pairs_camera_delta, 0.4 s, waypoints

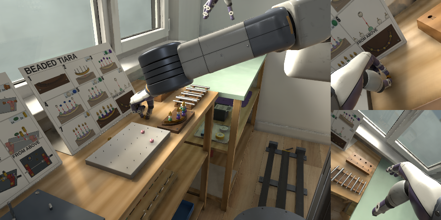R 228 -399 1087, 1 90 44, -89 -19 41, 96, tips 15 -12 123, 21 106 124, 4 106 125, -13 107 122, -28 104 102. L -82 22 1007, 5 85 52, 89 19 -41, 1, tips 15 -35 124, 16 -60 126, 6 -43 74, -10 -40 66, -21 -39 59. Base. Camera 475, -1 -90 -44

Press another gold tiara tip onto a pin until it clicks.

R: position x=+0 y=+0 z=+0 | L: position x=+0 y=+0 z=+0 rotation rx=-0.1 ry=+0.1 rz=-0.1 grip=-1 thumb thumb_x=+0 thumb_y=-4 thumb_z=-1 index index_x=+0 index_y=+4 index_z=-1 middle middle_x=+0 middle_y=+0 middle_z=-3 ring ring_x=+0 ring_y=+0 ring_z=-3 little little_x=+0 little_y=-1 little_z=-3 | base forward=+0 left=+0 turn_left=+0.0
